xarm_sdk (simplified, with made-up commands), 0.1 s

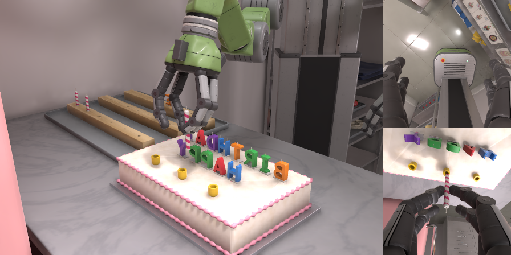R 670 -424 174, 28 -19 -94, 55 84 -1, 4, tips 18 -10 147, 18 10 147, -18 22 147, -18 -22 147. L 378 87 50, 0 0 -100, 0 -100 0, 126, tips 18 74 147, 18 -74 147, -18 -74 147, -18 74 147. Base. Camera 1308 -376 414, -93 -5 -36, -4 100 -1
right.set_servo_cartesian([669.7, -424.3, 173.6, -179.6, 19.5, 147.0])
right.set_gripper_position(26)
right.move_thumb(18.3, -9.8, 147.5)
right.move_index(18.4, 10.1, 147.2)
right.move_middle(-18.4, 21.7, 146.7)
right.move_ring(-18.4, -21.7, 146.7)
left.set_servo_cartesian([377.9, 87.1, 49.6, -179.9, 0.0, 0.0])
left.set_gripper_position(850)
left.move_thumb(18.4, 74.0, 146.6)
left.move_index(18.4, -74.1, 146.5)
left.move_middle(-18.4, -74.1, 146.5)
left.move_ring(-18.4, 74.1, 146.5)
base.move(0.0, 0.0, 0.0)

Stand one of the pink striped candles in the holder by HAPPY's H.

right.set_servo_cartesian([714.1, -396.0, 171.5, -180.1, 19.9, 139.1])
right.set_gripper_position(0)
right.move_thumb(18.4, -5.1, 145.9)
right.move_index(18.4, 3.3, 144.6)
right.move_middle(-18.4, 21.8, 146.6)
right.move_ring(-18.4, -21.8, 146.6)
left.set_servo_cartesian([378.0, 87.1, 49.5, -180.0, 0.0, 0.0])
